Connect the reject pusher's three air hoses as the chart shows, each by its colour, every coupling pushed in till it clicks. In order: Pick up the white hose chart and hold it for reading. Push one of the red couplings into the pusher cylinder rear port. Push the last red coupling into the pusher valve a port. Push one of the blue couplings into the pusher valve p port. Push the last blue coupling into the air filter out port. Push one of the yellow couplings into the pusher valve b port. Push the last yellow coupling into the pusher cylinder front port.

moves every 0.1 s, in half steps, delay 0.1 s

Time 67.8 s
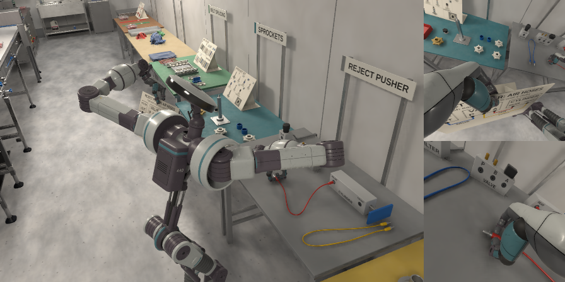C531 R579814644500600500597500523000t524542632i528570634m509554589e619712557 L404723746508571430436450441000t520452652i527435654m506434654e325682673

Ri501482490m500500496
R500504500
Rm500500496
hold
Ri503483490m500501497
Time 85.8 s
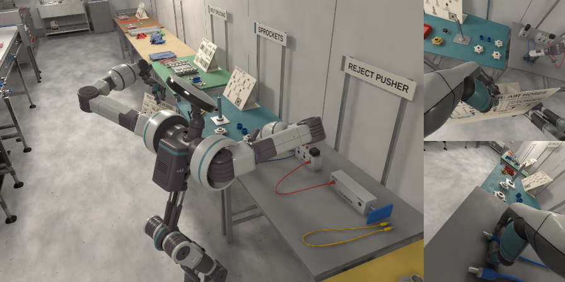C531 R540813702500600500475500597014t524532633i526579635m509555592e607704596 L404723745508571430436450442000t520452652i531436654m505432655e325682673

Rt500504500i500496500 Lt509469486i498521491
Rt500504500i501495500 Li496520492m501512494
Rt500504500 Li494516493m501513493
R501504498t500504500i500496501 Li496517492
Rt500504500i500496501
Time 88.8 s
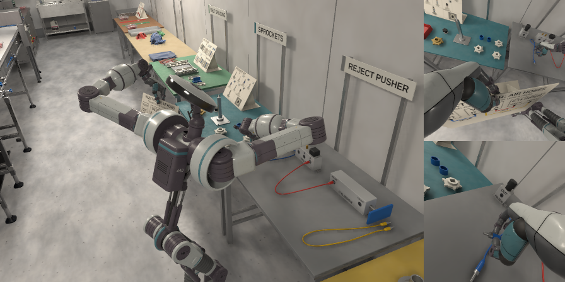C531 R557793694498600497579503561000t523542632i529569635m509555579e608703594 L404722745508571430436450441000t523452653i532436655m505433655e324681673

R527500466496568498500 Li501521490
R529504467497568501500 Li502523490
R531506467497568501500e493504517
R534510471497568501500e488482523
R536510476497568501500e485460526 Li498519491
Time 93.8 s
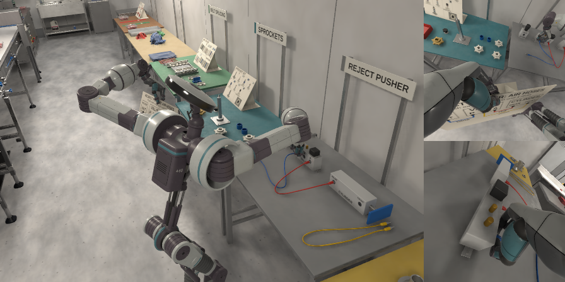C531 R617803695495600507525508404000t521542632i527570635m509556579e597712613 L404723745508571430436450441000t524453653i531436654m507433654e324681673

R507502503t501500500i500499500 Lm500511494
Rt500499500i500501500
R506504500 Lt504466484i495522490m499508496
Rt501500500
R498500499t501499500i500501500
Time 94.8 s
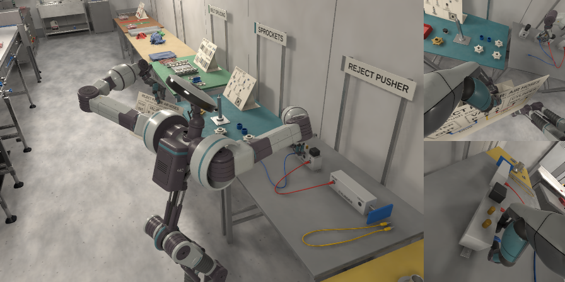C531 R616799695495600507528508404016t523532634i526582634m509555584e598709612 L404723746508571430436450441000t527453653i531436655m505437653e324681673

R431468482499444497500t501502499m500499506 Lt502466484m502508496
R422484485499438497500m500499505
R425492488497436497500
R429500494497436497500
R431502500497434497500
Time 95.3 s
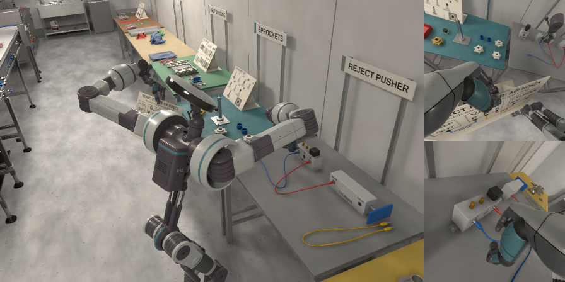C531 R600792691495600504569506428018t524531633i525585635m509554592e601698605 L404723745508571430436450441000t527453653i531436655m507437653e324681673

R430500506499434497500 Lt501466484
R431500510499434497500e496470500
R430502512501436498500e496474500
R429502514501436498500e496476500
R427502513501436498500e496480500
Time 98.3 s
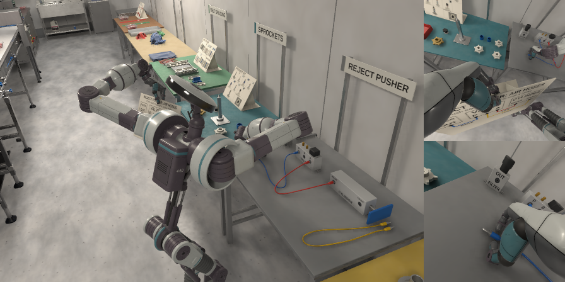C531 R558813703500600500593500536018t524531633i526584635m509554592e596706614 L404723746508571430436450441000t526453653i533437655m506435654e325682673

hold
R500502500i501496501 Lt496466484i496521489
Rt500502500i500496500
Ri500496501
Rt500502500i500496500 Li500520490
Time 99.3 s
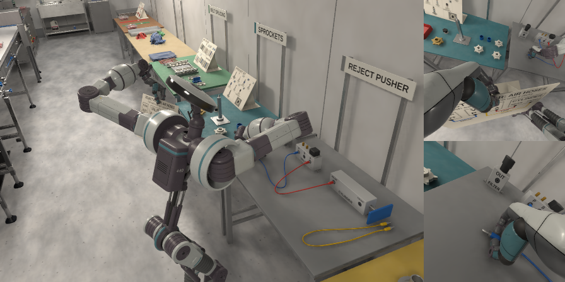C531 R558813703500600500593500536003t524540634i527572635m509554592e596706614 L404723745508571430436450441000t521453653i531437654m506434655e325682673

Rt502514493i502488493m500499496
R500500500t502519490i503483490
R500494500m500500496
R500482500t503518492i503483491m500500496
R502468501m500500496
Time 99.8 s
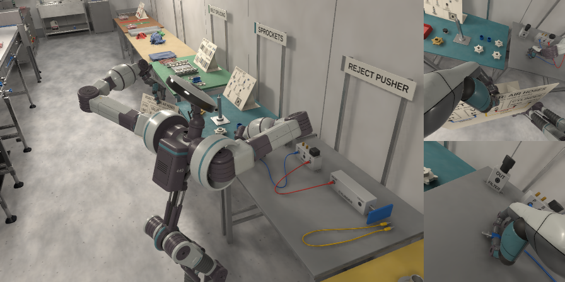C531 R558813703500600500593500536000t523543631i532569634m509554588e596706614 L404723746508571430436450441000t521453653i531437654m506434655e325682673

R502456505498508504500m500500496
R504448512497522507500t505518492m500500496
R509446521496540509500
R513448531495554511500m500500496
R516458539495564511500
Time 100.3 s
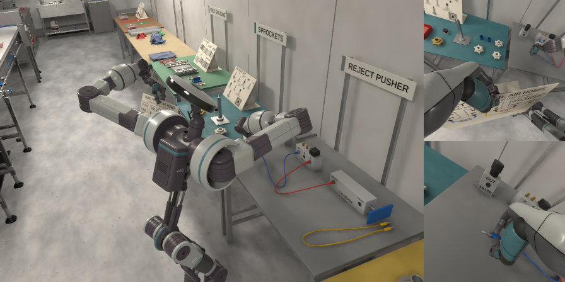C531 R558803705496600499597504522000t523542632i527570635m509554582e596701614 L404722745508571430436450441000t521453653i531437654m506434655e325682673

R519470543495568511500
R524482542498568510500m500502499
R526490541500568511500
R526494541502568510500
R524500542504568510500
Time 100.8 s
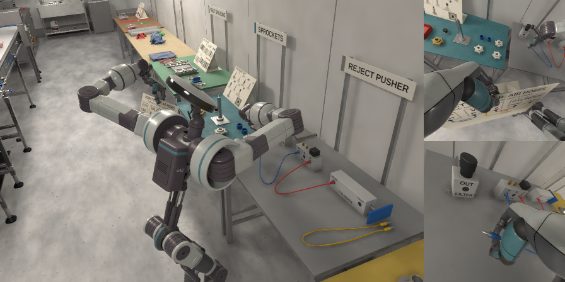C531 R564795716485599504590516460000t523542632i527570635m509556579e589706623 L404723746508571430436450441000t521453653i531437654m506434655e325682673

R521508543505568509500
R519518543506566507500 L500498500498500499500t501467484
R515524541506562507500
R516528539507556505500e468550526
R519524532507544503500e475548518
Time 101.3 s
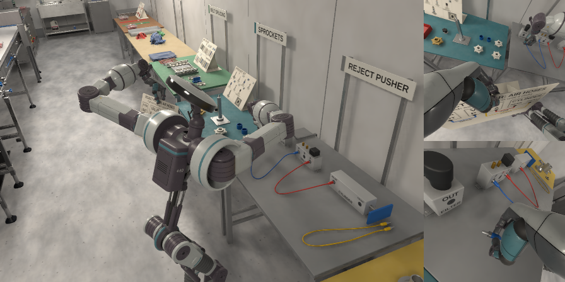C531 R568798727483597517557523421000t523542632i527570635m509556579e581716631 L404723746508571430436450442000t522453653i531437654m506434655e325682673

R522518520506530502500e483534510
R521506511504516502500e492514503
hold
hold
R500498500501500498500 Lt502466484m501513493
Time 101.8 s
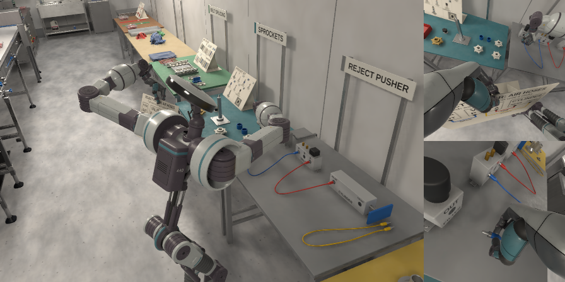C531 R573802732485596524536528411000t523542632i527570635m509556579e577724634 L404723745508571430436450442000t522453653i531437654m506434655e325682673

R500498500
L500500500
R504500502500502500500 Lm499511494
R520502508500506500500
R540504514499508502500
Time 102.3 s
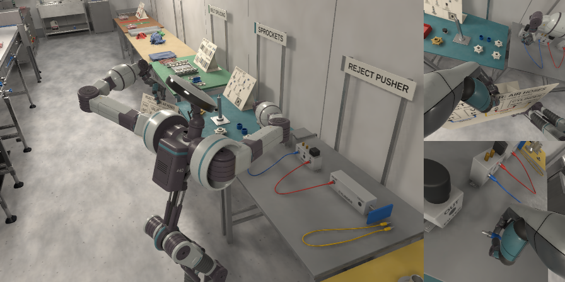C531 R573801732486596524535527411000t523542632i527570635m509556579e577723634 L404723745508571430436450442000t522453653i531437654m506434655e325682673

R556508521499512502500 Lm501513493
R564508522499514502500
R560508523500514500500
R553504520500512500500
R539504516
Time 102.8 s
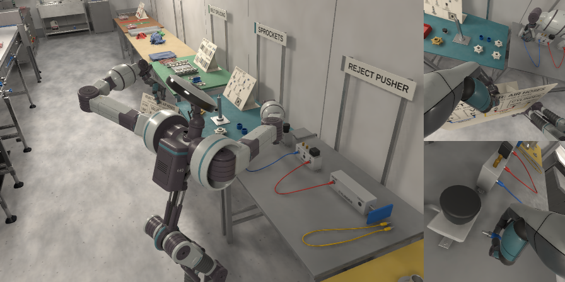C531 R586803737486596524526527407000t523542632i527570635m509556579e568725640 L404723746508571430436450442000t521453653i531437654m505434654e325682673

R531500513
R522500509
R517500507
R513502505
R509500504
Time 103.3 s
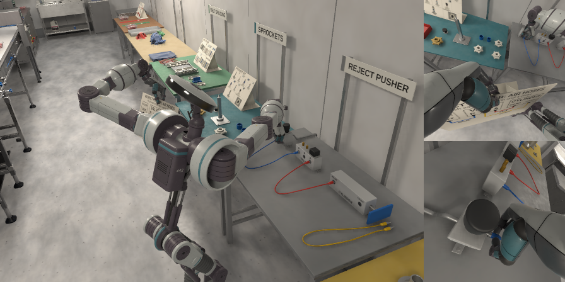C531 R594803740487596525524527407000t523543632i527570635m509556579e557726647 L404723745508571430436450442000t521453653i531437654m505434654e325682673

hold
hold
R502502501t507518492
Lt503466484
hold
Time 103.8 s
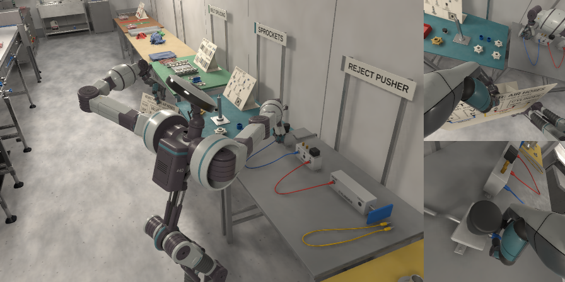C531 R595803741488596525524527407000t523542632i527570635m509556579e553726649 L404723745508571430436450442000t521453653i531437654m505434654e325682673

R503502499500502500500
R503502499
hold
hold
R504500500t504518491
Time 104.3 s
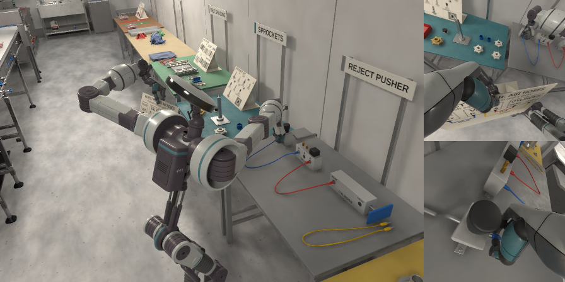C531 R595803741488596525523527407000t523542632i527570635m509556579e552726649 L404723745508571430436450442000t522453653i531437654m505434654e325682673

hold
hold
R503500499
hold
hold
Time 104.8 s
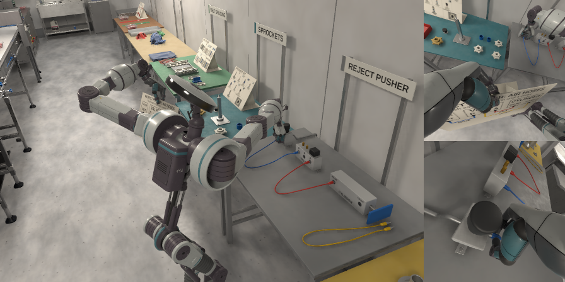C531 R595803741488596525523527407000t522543632i527570635m509556579e550727651 L404723745508571430436450442000t522453653i531437654m505434654e325682673

R507504503505500504500
R506504500512498507500
R507504499520500510500
R507500494526500511500
R506502496525500513500e596510429
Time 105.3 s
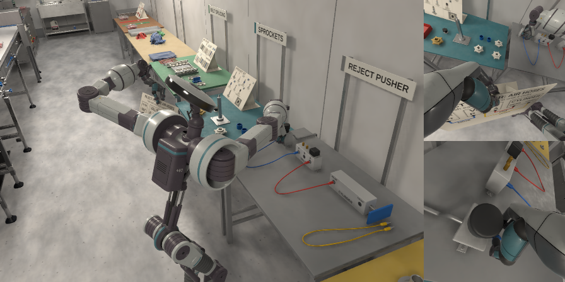C531 R595804742486594531523534409000t522543632i527570635m509556579e563726643 L404723746509571430436450442000t522453653i531437654m505434654e324682673

R505500498520500510500
hold
R504500502505498504500 Lt504466484i497520491m502514493
hold
hold
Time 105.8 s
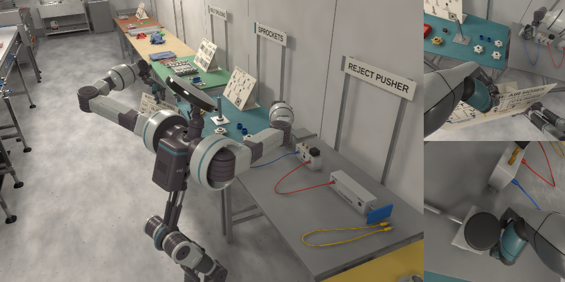C531 R595803742480588544521547414000t522543632i527570634m509556579e578727632 L404723746509571430436450442000t522453653i532437654m507434654e324682673

Li497521490m499511495
R506500502
R510500506
R516500509 Lt505465484i499518492m500512494
R520500510
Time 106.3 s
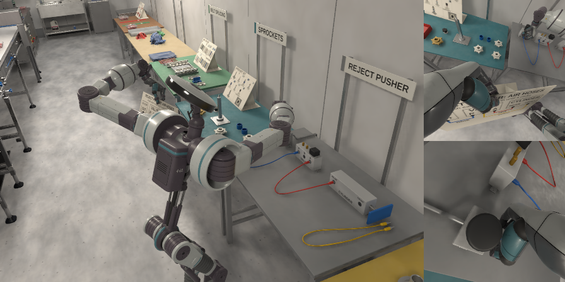C531 R596803742480587544521548415000t522543632i527570635m509556579e577727633 L404723745508571430436450442000t521453653i528436654m507434655e325682673

R522500509 Li502516493m500513493
R525500508
R521502507
Lt507466484i501519491m501514493
hold
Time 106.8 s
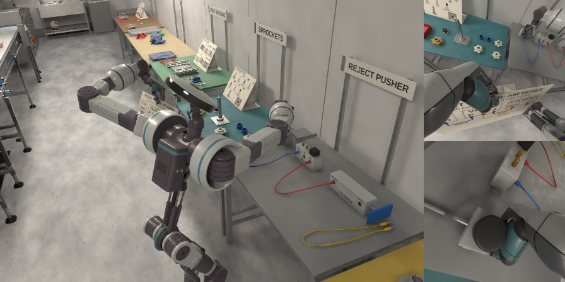C531 R598803743480587544520548415000t521543632i527570635m509556579e574727635 L404722745509571430436450442000t520452652i529436655m505434654e324682673

Li497521490
R516502504499500502500 Li492523488
Rt504514494i503486492 Lt508465484m502516491
R514502504t502505498i501494497 Lt510465484i495521489
R511502500t501500500i500499500 Li497519491
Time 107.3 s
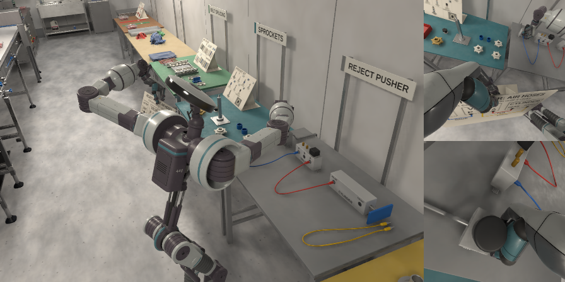C531 R598803743480587545520548415000t520543632i527571635m509556579e575727635 L404722745509571430436450442000t518453652i531438654m505433655e324682673

R509502499t501499500i499500500 Lm502515492
R506502500t501499500
Ri500501500 Lm500514493
R504500500t502498500i500502500 Lt510465484m498511495
R505494493t503494500i499508499m500499503
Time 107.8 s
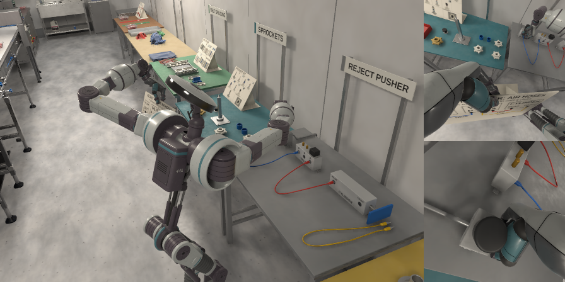C531 R598803743481587545521548415003t519540632i527572636m509556579e576727634 L404723745508571430436450442000t518452652i531438654m507433655e325682674

R509484484t504489501i498513499m500498508 Lt512465484m501514493
R512466460497500503500t505488502m500498509
R515454433t504489502i499505501m500499509
R515452400496502500500t502496501m500500506
R516458377494502500500t499503500
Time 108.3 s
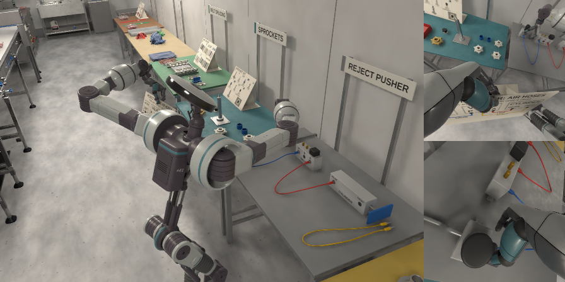C531 R601797734481588544520547414023t525526634i525585635m509554590e585724626 L404723746509571430436450442000t519452652i531437654m508433655e325682673

R518466362489504500500t499506500m500501502
R519474361489504500500t499505499 Lt513465483m499513493
R519482361489504500500
R519486361490504498500
R521490359487504499500 Lm501514492
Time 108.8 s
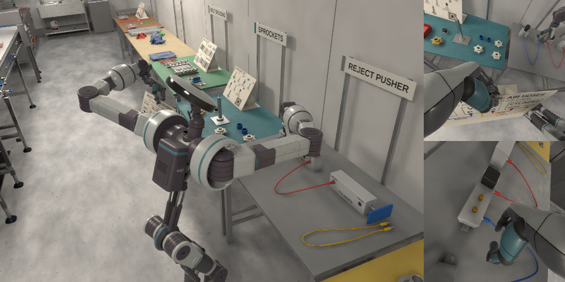C531 R605790704485591539518542411017t524532633i525584636m509554592e607720596 L404723745509571430436450442000t519452652i531437654m506433655e324682673

R526492359487504499500
R530494361487504499500e534478391
R531496361486504496500e529456393 Lt514465483m499513493
R535498363486504496500e522458394
R537500364486506496500e516474394
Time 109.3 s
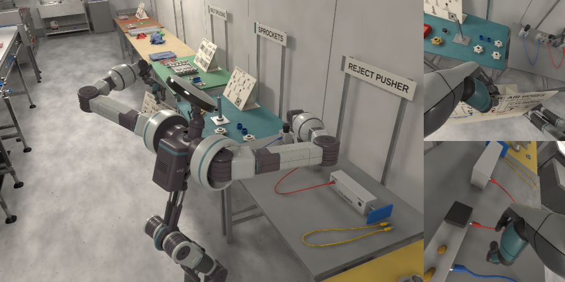C531 R612789665490595531515532407017t524532633i525584636m509554593e617715568 L404723745509571430436450442000t519452652i531437654m507433654e325682673

R541502363486506498500e511488394
R545504365486506498500e506488396
R547506366486506498500e502470401
R549504367486506496500e497464403
R547506366486506496500e493480402 Lt515465483m500514493
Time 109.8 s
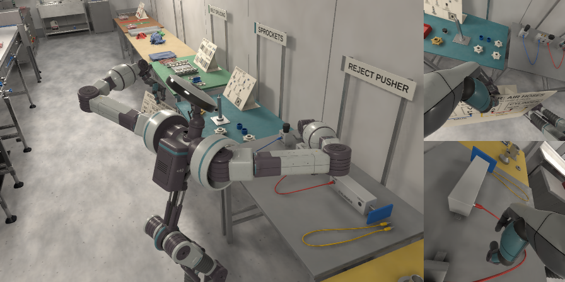C531 R623790632494597522511522403017t524532633i525584636m509555593e620709541 L404723745509571430436450442000t519452652i531437654m506433654e324682673

R548506368486506498500e490494405
R548506368487506499500e485500405
R551506367488504497500e481500405
R549506367488504497500e476502401 Lt515465483i497520490m502515493
R549506367488504497500e474504411
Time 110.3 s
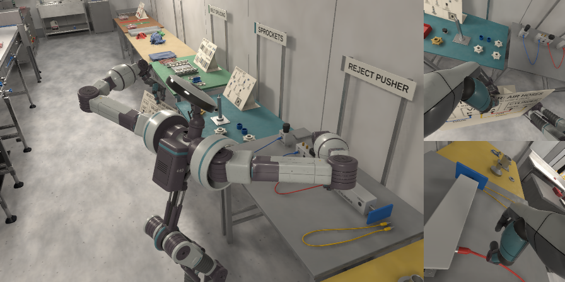C531 R636792598497599512507513401017t524532633i525584636m509555593e617707516 L404723746509571430436450442000t520452652i531437654m505434654e325682673

R546504368488506497500e471504414
R545504369488506497500 Lt515465483i497521489
R546508368488504497500
R546512368490504498500 Li497520490m502514492
R542514379492504499500 Li500518492
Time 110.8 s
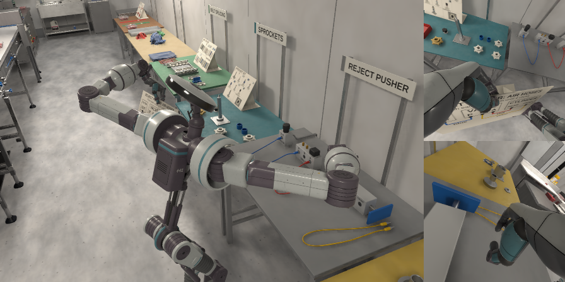C531 R646793568498600504503504400017t524532633i525584636m509555593e609708493 L404723746509571430436450442000t520453653i528437654m505434654e324682673

R535516395494502498500
R525520424494500498500 Li499520491
R517520453 Lt512465483i501519492
R508514480
Lt508465483i500521490m502511494
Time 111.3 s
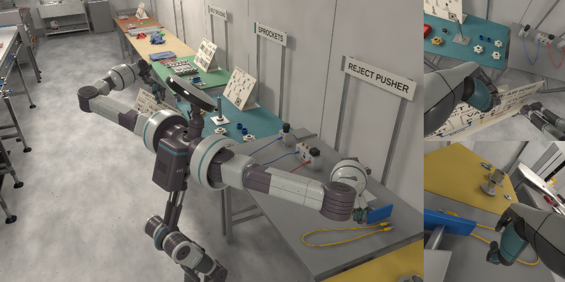C531 R655798544499600500502500400017t524532633i525584636m509555593e602711479 L404723745509571430436450442000t526452653i530435655m505437653e324682673

Li499522489
hold
hold
R507506499500498500500 Lt506466484i502519492m501510495
R515512495500496500500
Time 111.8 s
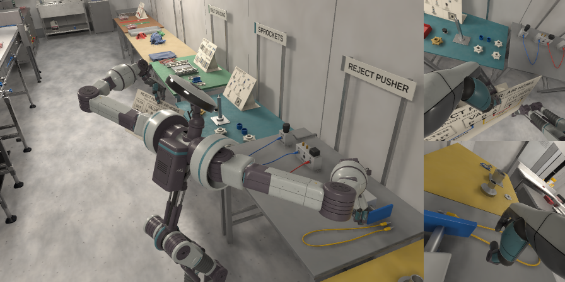C531 R655798544499600499502499400017t524532633i525584636m509555593e601711479 L404723745509571430436450442000t527452653i526435654m506438653e324682673

R520524493500494500500 Lt503466483i500521490m501507496
R520536493500492500500e504500506 Lt500466484i493526487
R515550495e508502512 Li492526486m501510494
R510556498501496498500e509506515 Lt500466484i495524488
R503548499 Li498522490m501509496
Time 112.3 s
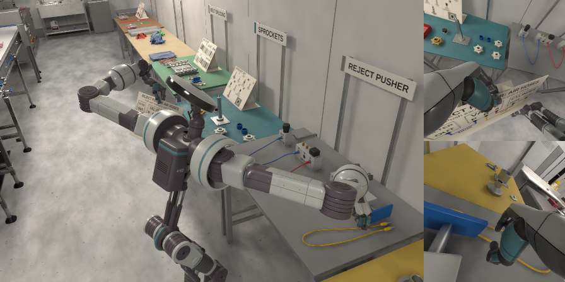C531 R659807543499600499507499400017t524532633i525584636m509555593e602711481 L404723745509571430436450442000t529452653i530435655m506438652e325682673

R501532498
R500520500 Lt501466484m500506498
R500514500
hold
Lt500466484i500522490m501508495
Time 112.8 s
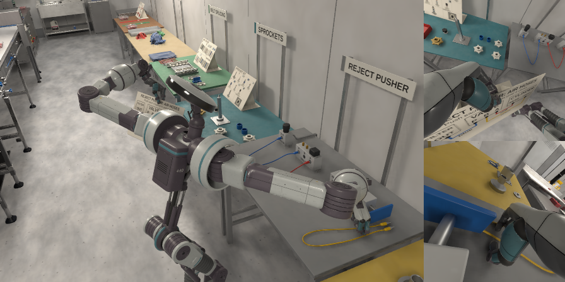C531 R659813543500600499507499400017t524532633i525584635m509555593e604713483 L404723745509571430436450442000t528452653i529435655m506437653e325682673

Ri500501500
hold
Lt500466484i502521491m501507497
hold
Rt500502500i500497500 L500498500
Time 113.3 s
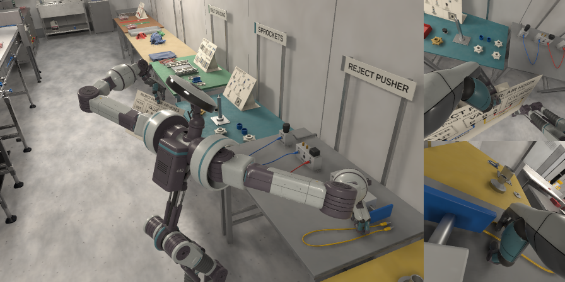C531 R659814543500600499507499400017t524532633i525585635m509555593e604713483 L404723746509571430436450442000t525452653i525434655m507437653e325682673

Rt500504500i500496500 Lt500466484i504520491m500506497
Rt500504500i501496500
Rt500503500i501496500
Ri501496501 Lt499467484i500522490
Rt500502500i500496501
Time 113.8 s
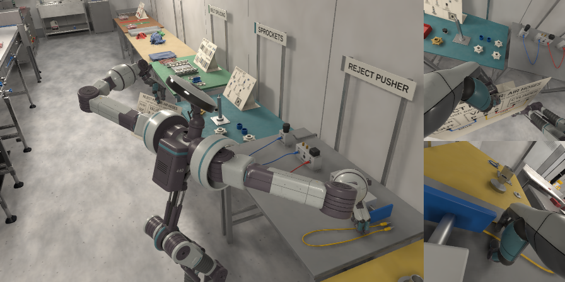C531 R659814543500600500507500400010t524536633i526579635m509555593e604713483 L404723746509571430436450442000t525452653i529435655m507435654e325682673

R500502500t500502500i500496500
Rt500503500i500495500 Li497522489m500510495
Rt500503500
Rt500503500i501496501
Rt500504500i501496501 Lt501467484i501521491
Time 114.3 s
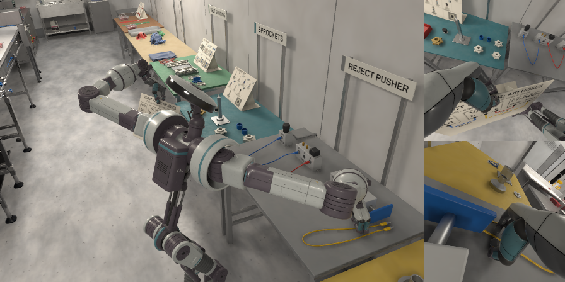C531 R659814543500600500507500400004t524540633i527573635m509555593e604713483 L404723745509571430436450442000t522451652i527435654m507434654e325682673

Rt500504500i501496501
Rt500504500i500496500 Li503520491
Rt500504500i500496500
Rt500504500i500496500
Rt500504500i500496500
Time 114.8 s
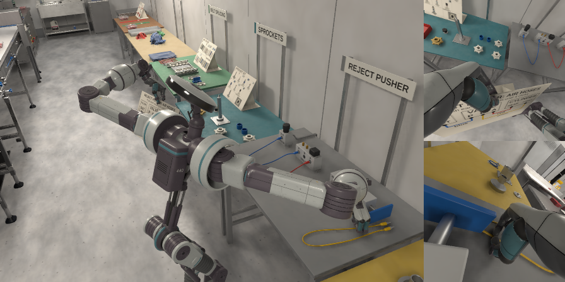C531 R659814543500600500507500400000t524545633i528566635m509555593e604713483 L404723745509571430436450442000t521451652i526434654m507433655e325682673

Rt500505500
R501498498t500502499i500499500
R500492500t501510495i502492496m500500498
R487488499499502502500t502517490i503484490m500499496
R470486500500504500500t503521487i504481487
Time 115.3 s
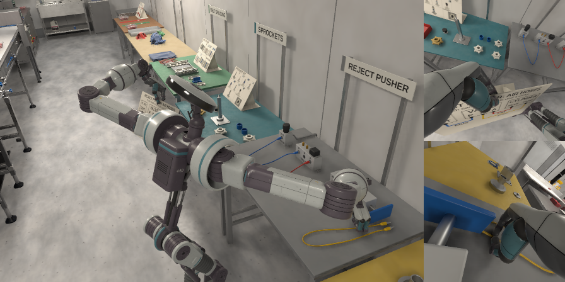C531 R659813543500600500507500400000t524546634i528566636m509555592e603713483 L404723746509571430436450442000t521451652i526434654m507433655e325682673

R452490500500504500500m500500496
R444496505500506500500m500500496
R440500510499506502500m500500496
R437502515499506502500m500500496
R435500521499508502500m500500496
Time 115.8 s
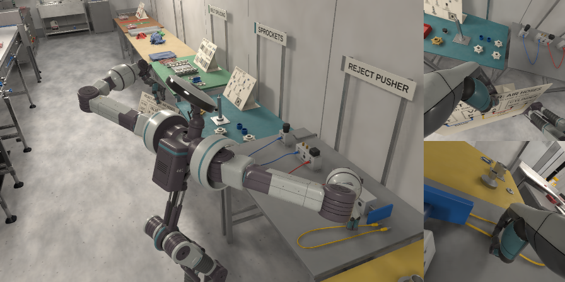C531 R647811544500600499503499400000t524546634i528565635m509554585e601713479 L404723745509571430436450442000t521451652i526434654m507433655e325682673

R434500524500508500500m500500496
R433500531502508501500m500500496e507498514
R435500538501508503500m500501497e513494521
R436500545501508503500
R439502548499508502500m500502499
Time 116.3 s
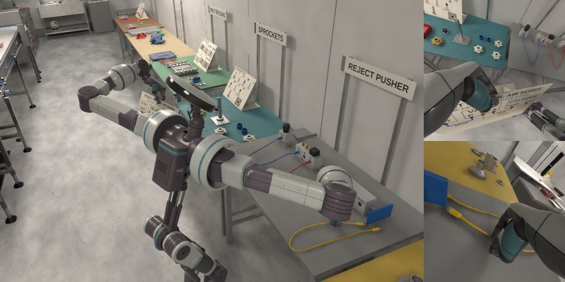C531 R630811551500600500496500400000t524546634i528565635m509555579e602713480 L404723745508571430436450442000t521451652i526434654m507433655e324682673

R444500552499508502500
R445500555499508502500
R448500557499506502500
R452500558502506501500
R460500555502506501500e523496553 Lt503468485i503521490m499512494
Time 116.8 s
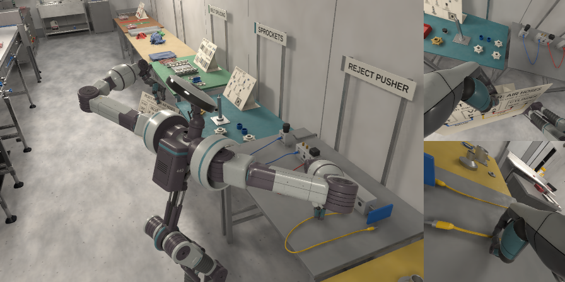C531 R616811565500600499490499401000t524546634i528565635m509556578e608714491 L404723745508571430436450442000t521451652i526434654m507433655e325682673

R464502550501506503500e522498552
R477498536
R489500517
R499500502500500500500
R501500498
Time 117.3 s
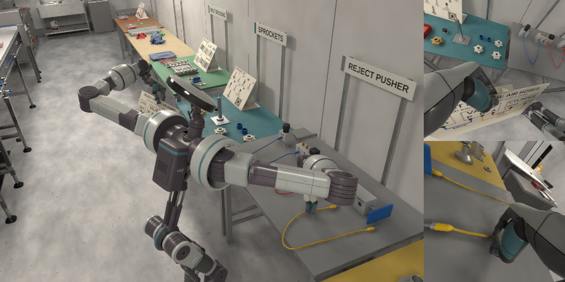C531 R609811574499600500487499401000t524546634i528565635m509556578e612714501 L404723746508571430436450442000t520451652i525434654m505434654e325682673

hold
hold
hold
R500504500t503520488i504483488
R500506500t502510493i502493494m500499504
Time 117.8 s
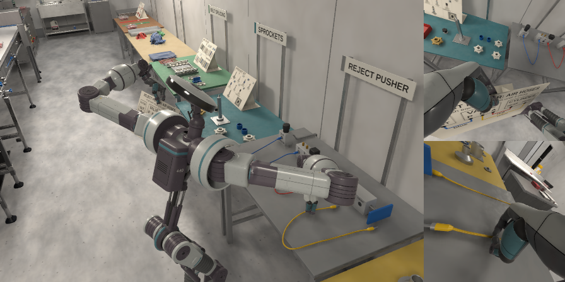C531 R609811574499600499487499401000t524546634i528565635m509556578e612714501 L404723746509571430436450442000t520451652i525434654m505434654e325682673

R500508500t501495498i499510499m500498509
Rt500486501i497519500m500499508 Lt502468485i504522490m502512494
R500502500t500483502i497520500m500499510
Rt499488502i498512500
R501492498t500496499i500503500
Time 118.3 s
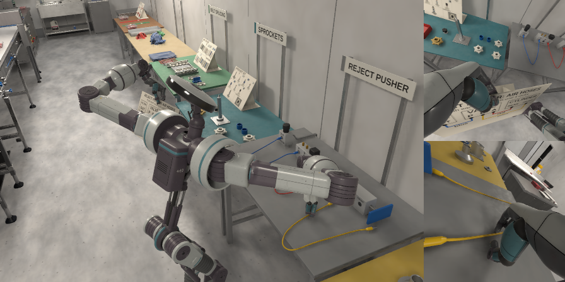C531 R609812574499600499487499401016t524533635i526584635m509554590e612715501 L404723746509571430436450442000t520451652i526434654m506433654e325682673

R504480500
R517464501500490500500
R534456501500476500500
R559462505500462500500
R578478506500454500500
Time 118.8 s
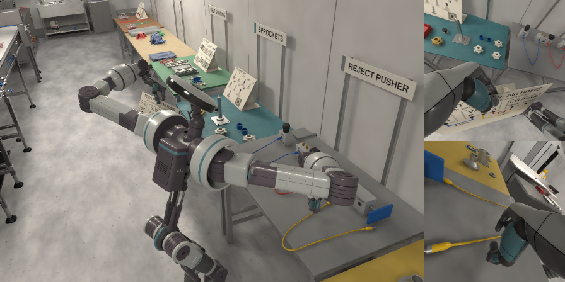C531 R614805574499600500497500400017t524531633i526585635m509554592e612713499 L404723746509571430436450442000t520451652i527434654m506433655e325682673

R583490508500454500500
R577492508501462498500e499486497
R559494509501474498500
R540498508501484498500
R521500507501492498500
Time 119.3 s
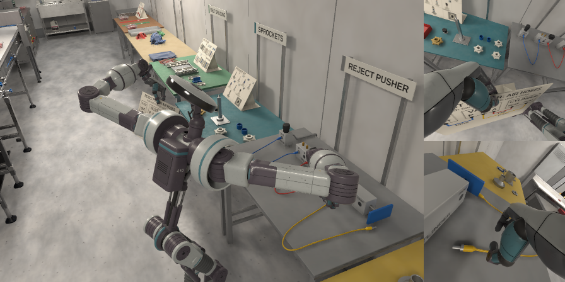C531 R631802576498600499529500404017t524531633i526585635m509554592e611710498 L404723745508571430436450442000t520451652i527434654m506433655e325682673

hold
hold
hold
R504502510500490500500
R510504524500482500500
